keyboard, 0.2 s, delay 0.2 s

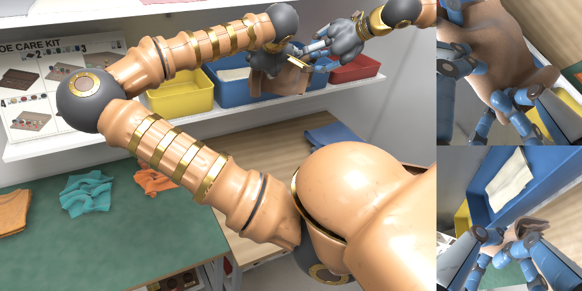R 303 367 903, -55 65 52, 24 72 -65, 10, tips 0 -11 178, -21 1 141, -4 18 178, -63 0 179. L 150 367 849, 6 66 75, 23 72 -65, 9, tips 0 -2 171, 62 0 179, -1 -30 180, 21 0 141. Base. Camera 920, 0 64 77, 100 -1 0

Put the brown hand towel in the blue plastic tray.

R> x10 L> x9 B 1 0 0.0
